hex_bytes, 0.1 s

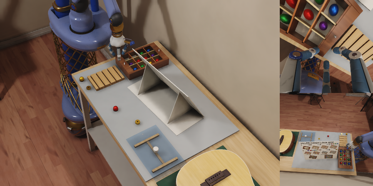R -124 1344 1542, 1 100 1, -80 1 -59, 43, tips 0 -30 146, 25 15 146, -26 15 147. Base. Camera 1441, 0 73 68, 100 0 0

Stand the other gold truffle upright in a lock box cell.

7D39228247FA7FA78CB05800800800800800800800800800800800800
